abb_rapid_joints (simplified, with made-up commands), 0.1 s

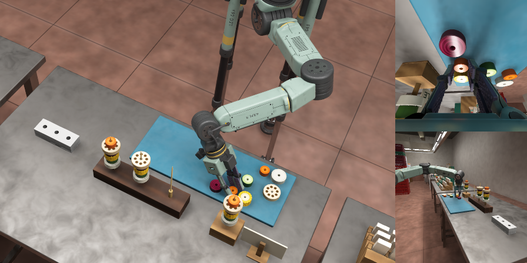R joints -33 102 99 93 103 98 55, 806 -13 42, 20 46 -87, -92 40 0, 29. Torso joints 619. Base. Camera 1695 -49 1457, -60 -6 -80, -20 98 8
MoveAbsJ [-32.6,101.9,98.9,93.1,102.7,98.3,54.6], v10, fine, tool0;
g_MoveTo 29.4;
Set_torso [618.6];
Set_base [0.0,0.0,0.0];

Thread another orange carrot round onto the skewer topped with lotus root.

MoveAbsJ [-32.7,102.5,98.4,93.1,102.2,98.6,54.9], v40, fine, tool0;
g_MoveTo 26.1;
Set_base [0.1,0.1,0.0];
